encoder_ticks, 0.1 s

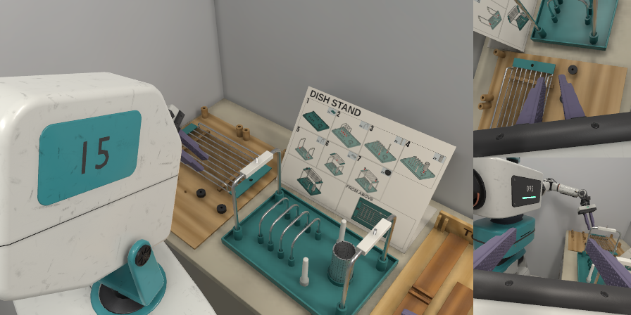R joints 28 54 -3 92 -31 106 -63, 340 -246 326, -34 94 -7, 94 34 -2, 128. L joints 63 105 -67 113 -68 53 -58, 416 437 168, 47 -32 -83, -81 -54 -25, 25. Torso joints 373. Base. Camera 29 -368 990, 39 62 -68, 81 -58 -7
2362,2661,2009,3095,1695,3254,1333,128,2759,3244,1283,3332,1277,2655,1388,25,373,0,0,2048

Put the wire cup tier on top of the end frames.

2362,2660,2009,3095,1695,3254,1333,128,2737,3211,1304,3261,1202,2687,1325,25,372,0,0,2048
